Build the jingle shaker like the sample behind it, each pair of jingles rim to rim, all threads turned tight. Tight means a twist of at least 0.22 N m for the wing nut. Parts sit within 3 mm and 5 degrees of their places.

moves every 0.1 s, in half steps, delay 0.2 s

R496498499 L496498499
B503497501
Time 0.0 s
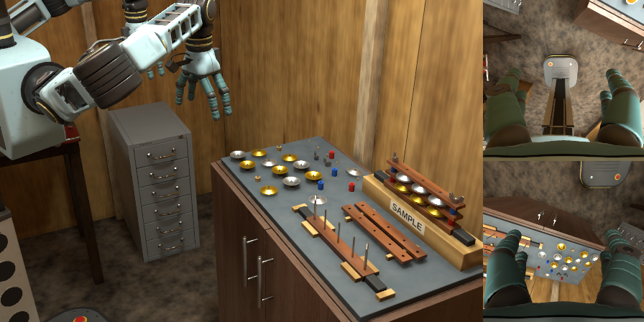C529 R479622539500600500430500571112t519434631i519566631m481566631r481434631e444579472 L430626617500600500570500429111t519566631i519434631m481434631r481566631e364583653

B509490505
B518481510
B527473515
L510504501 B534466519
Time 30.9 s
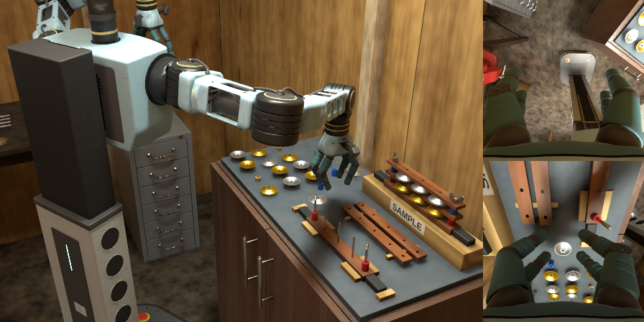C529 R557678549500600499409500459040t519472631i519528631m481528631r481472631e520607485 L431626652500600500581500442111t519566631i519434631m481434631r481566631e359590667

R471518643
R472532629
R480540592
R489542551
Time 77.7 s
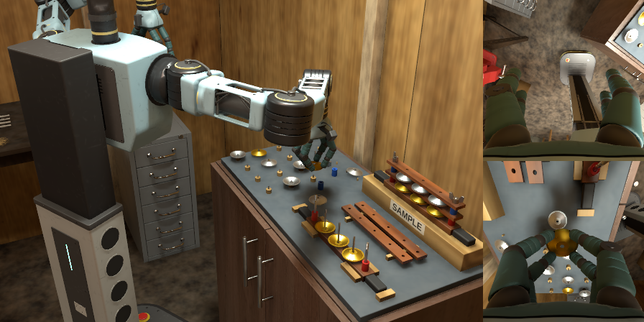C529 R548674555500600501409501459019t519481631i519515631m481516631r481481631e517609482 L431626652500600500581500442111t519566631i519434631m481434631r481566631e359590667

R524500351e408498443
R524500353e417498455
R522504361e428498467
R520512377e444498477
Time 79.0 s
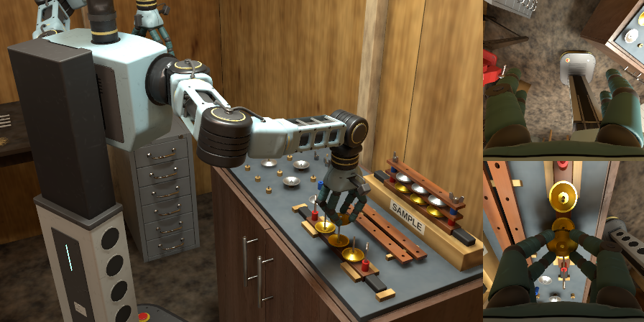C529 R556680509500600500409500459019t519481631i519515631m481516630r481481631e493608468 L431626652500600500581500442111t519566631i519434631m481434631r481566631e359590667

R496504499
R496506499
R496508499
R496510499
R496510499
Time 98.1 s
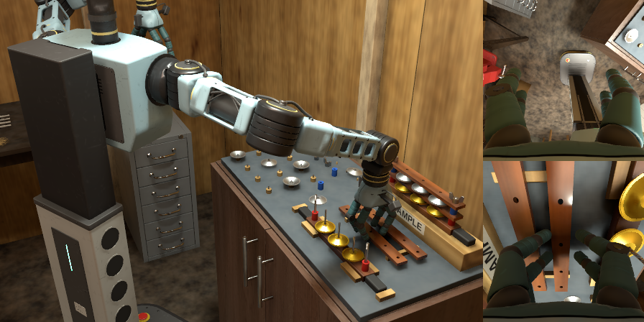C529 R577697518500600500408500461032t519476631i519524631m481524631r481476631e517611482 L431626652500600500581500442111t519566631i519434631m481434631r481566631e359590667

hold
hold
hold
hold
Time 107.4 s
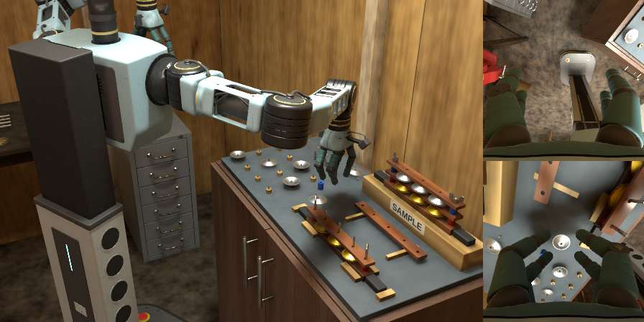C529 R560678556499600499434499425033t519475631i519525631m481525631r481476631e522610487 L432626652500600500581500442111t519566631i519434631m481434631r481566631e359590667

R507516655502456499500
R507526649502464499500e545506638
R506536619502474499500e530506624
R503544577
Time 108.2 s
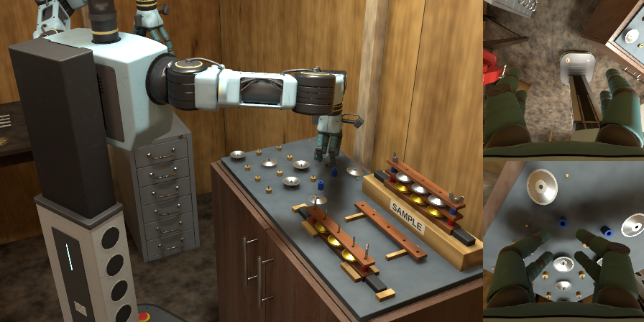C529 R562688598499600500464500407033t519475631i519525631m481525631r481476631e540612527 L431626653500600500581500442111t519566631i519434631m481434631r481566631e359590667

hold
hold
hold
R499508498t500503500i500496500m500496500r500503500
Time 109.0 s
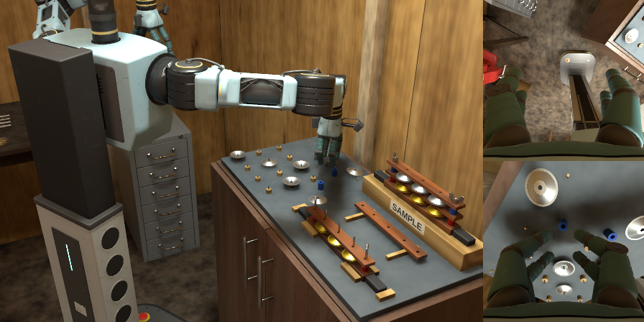C529 R563691597500600500464500407027t519478631i519521631m481521631r481478630e540613527 L431626652500600500581500442111t519566631i519434631m481434631r481566631e359590667

R498532499t500503499i500495499m500495499r500504499
Rt500499501i500502501m500502501r500499501
Rt500499500
Rr500498501
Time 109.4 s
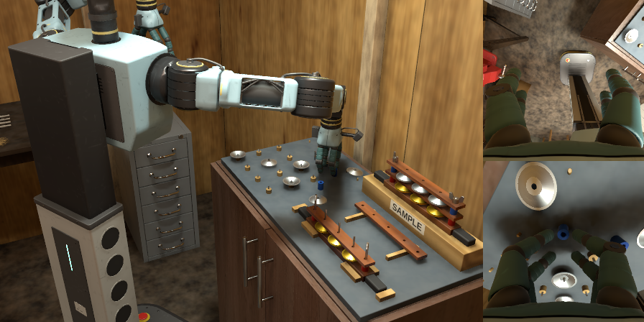C529 R563698597500600500464500407022t519480631i519519631m481519631r481481630e540615529 L431626653500600500581500442111t519566631i519434631m481434631r481566631e359590667

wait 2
Rt500505500i500494500m500494500r500505500
hold
Rm500494500r500505500
Rt500505500i500494500m500494500r500505500
Ri500494500m500494500r500505500
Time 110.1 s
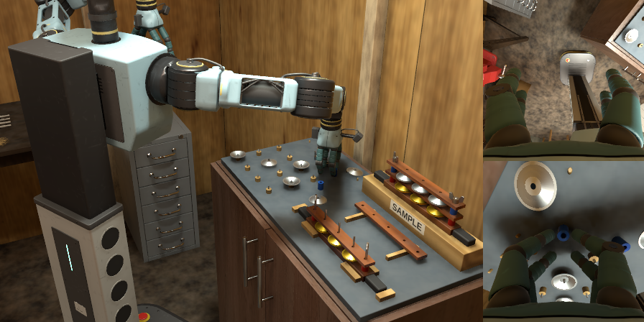C529 R563698597500600500464500407019t519482631i519517631m481518631r481482631e540615529 L431626652500600500581500442111t519566631i519434631m481434631r481566631e359590667

Rt500505500i500494500m500494500r500505500
Rt500499500i500499500m500494500r500505500
Ri500500499m500494500r500505500
Rm500495500r500505500
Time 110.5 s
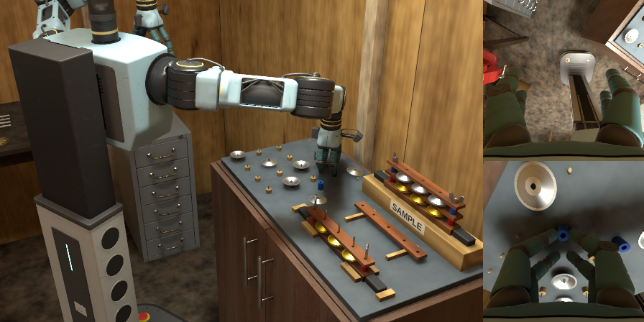C529 R563698597500600500464500407012t519486631i519514632m481511632r481488631e540615529 L431626652500600500581500442111t519566631i519434631m481434631r481566631e359590667

Rr500505500
Rt500504499i500493498m500495498r500504498
Rt500508497i500487495m500489494r500509495
Rt500512496i500482493m500484491r500514492
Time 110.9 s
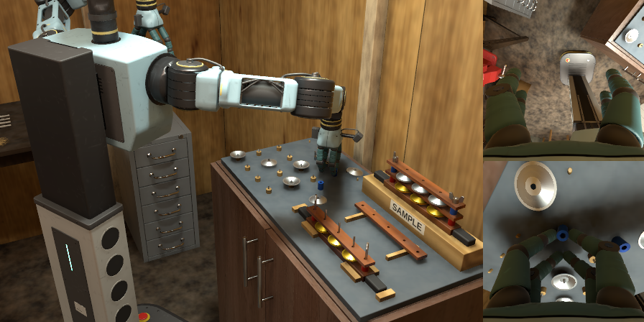C529 R563698597500600500464500407014t519484631i519514631m481506632r481492632e540615529 L431626652500600500581500442111t519566631i519434631m481434631r481566631e359590667

Rt500511495i500483492r500514492
R498490499t500511496m500485492
R498476499r500514493
R497452497500504500500t500510496i500483492
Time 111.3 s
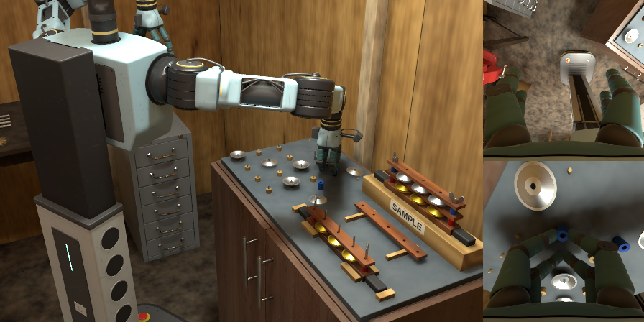C529 R563698597500600500464500407009t519486631i519512631m481505631r481494630e540615529 L431626652500600500581500442111t519566631i519434631m481434631r481566631e359590667

R496424493500512500500
R489408472498522499500
R479402445498534499500
R469416413500544500500
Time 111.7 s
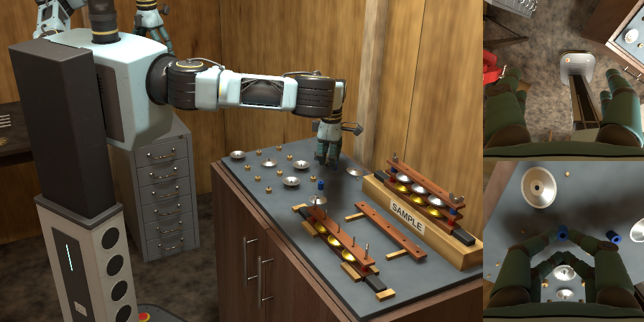C529 R563691597500600500462500408009t519486631i519512631m481504631r481494630e540613527 L431626652500600500581500442111t519566631i519434631m481434631r481566631e359590667

R461440388500548500500
R455464372499550502500
R453478366498550501500
R453482366498550501500
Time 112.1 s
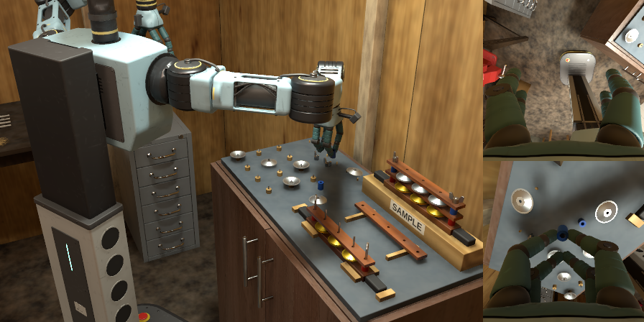C529 R558676584501600501441501419009t519486631i519512631m481504631r481494630e536609511 L431626652500600500581500442111t519566631i519434631m481434631r481566631e359590667

R451484365498550501500e414508386 Le502500501
R452484369499546502500e402510394
R452484374499542504500e393514404
R459492394499532504500
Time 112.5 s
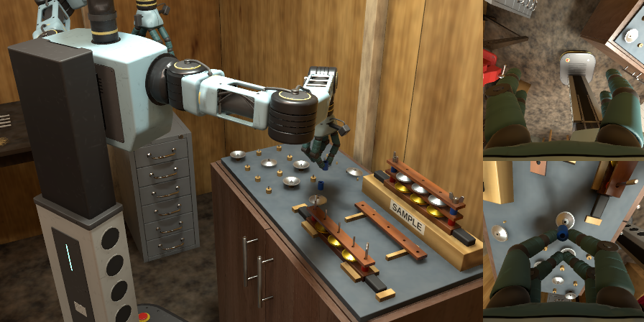C529 R550672561501600500419501441009t519486631i519512631m481504631r481494630e524610489 L431626652500600500581500442111t519566631i519434631m481434631r481566631e359590667

R472508426
R484516459
hold
hold
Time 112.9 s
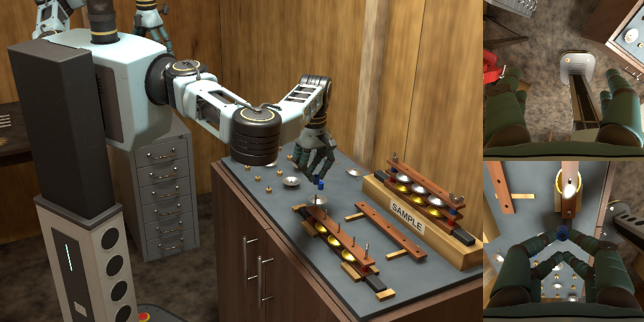C529 R543671542500600501409501459009t519486631i519512631m481504631r481494630e506611474 L431626652500600500581500442111t519566631i519434631m481434631r481566631e359590667

hold
hold
R497500497
R499502496
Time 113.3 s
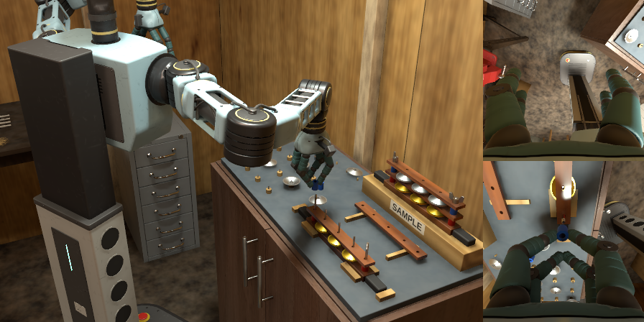C529 R543673540500600500409500459009t519486631i519512631m481504631r481494630e505611473 L432626653500600500581500442111t519566631i519434631m481434631r481566631e359590667

R500504494
R500504492
R500504492
R500506494
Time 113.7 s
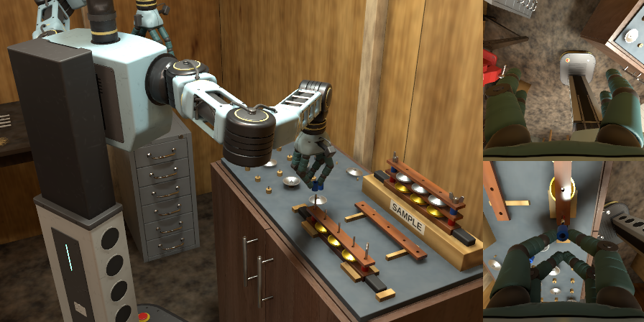C529 R543673539500600500409500459009t519486631i519512631m481504631r481494630e504611473 L431626652500600500581500442111t519566631i519434631m481434631r481566631e359590667

R500508494
R499510496
R499510498
R498508499
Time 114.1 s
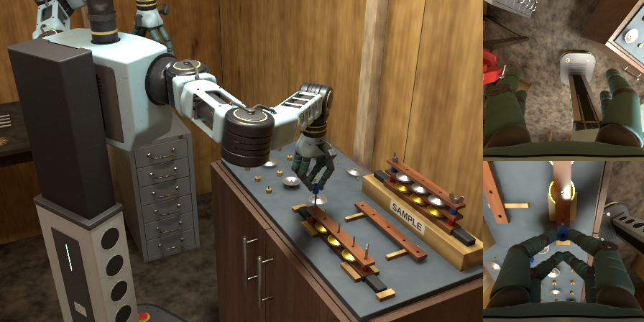C529 R543675538500600500409500459009t519486631i519512631m481504631r481494630e504611473 L431626652500600500581500442111t519566631i519434631m481434631r481566631e359590667

R498508501
hold
hold
hold
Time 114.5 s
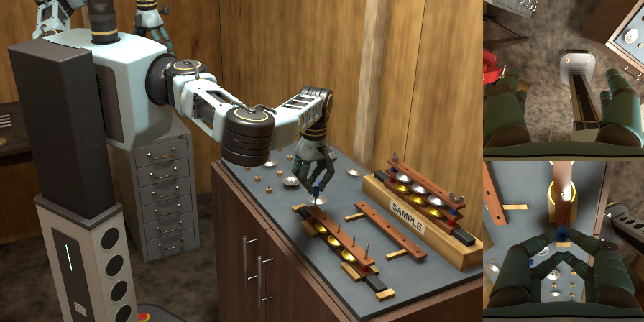C529 R543676538500600500409500459009t519486631i519512631m481504631r481494630e504611473 L431626652500600500581500442111t519566631i519434631m481434631r481566631e359590667

R497510497
R497524497
R498538499
R498544499e507506504
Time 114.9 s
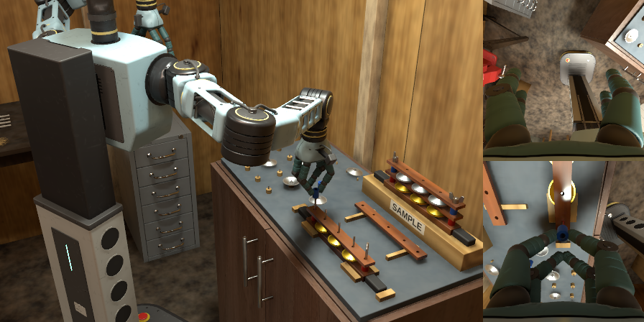C529 R543678538500600500409500459009t519486631i519512631m481504631r481494630e504610473 L431626652500600500581500442111t519566631i519434631m481434631r481566631e359590667

R498538499
R498526499
R498512499
hold
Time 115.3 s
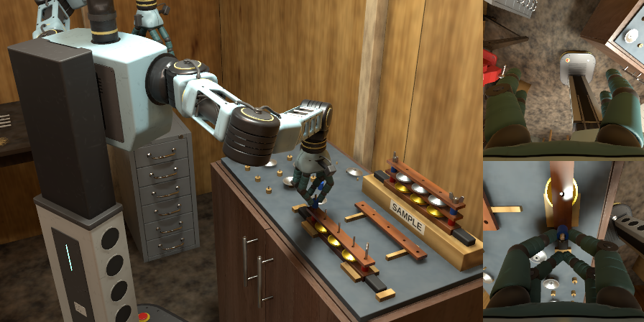C529 R543685538499600500409500459009t519486631i519512631m481504631r481494630e505611474 L431626652500600500581500442111t519566631i519434631m481434631r481566631e359590667

R498500499
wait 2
Rt500505498i500491496m500492496r500507496
Rt500499500i500499500m500499500r500499500
Rt500498500i500502500m500502500r500498500
Rt500496500i500504500m500505500r500496500
Rt500492500i500509500m500514500r500489500
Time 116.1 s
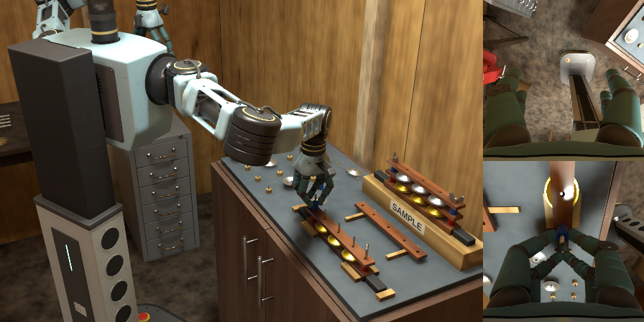C529 R543686538500600500409500459011t519485631i519512631m481505631r481492630e506611474 L431626652500600500581500442111t519566631i519434631m481434631r481566631e359590667

Rt500492500m500514500r500489500
Rt500497500i500505500
Rt500501500m500506500r500495500
R498488499
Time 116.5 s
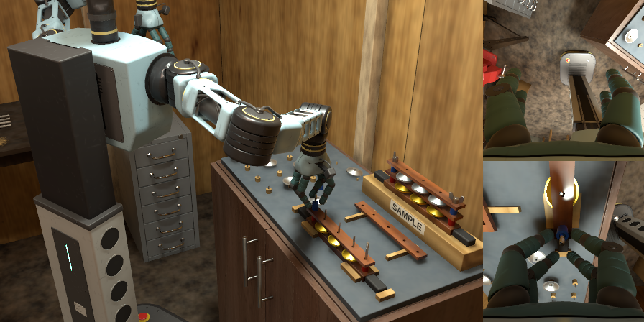C529 R543686538500600500409500459027t519477631i519520631m481517631r481483631e506611474 L431626652500600500581500442111t519566631i519434631m481434631r481566631e359590667

R498470499
R505452520
R517444554
R533458594
